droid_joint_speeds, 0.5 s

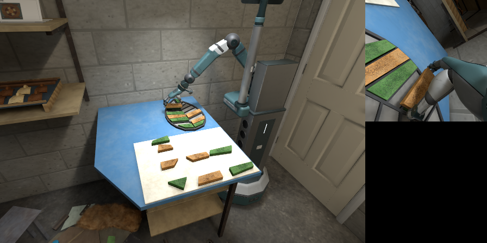R joints -76 33 106 3 -12, 202 577 63, 13 0 -99, 8 100 1, 96, tips 15 -20 118, 22 112 121, 4 108 123. Torso joints 567. Base. Camera -981 910 711, 79 -28 -54, -31 -95 2

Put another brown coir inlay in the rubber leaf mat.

[0.00, 0.00, 0.00, 0.00, 0.00, 0.00, 0.000, 0.000, 0.000, 0.000, 0.000, 0.000, 0.000, 0.000, 0.000, 0.000, 0.062, 0.000, 0.000]
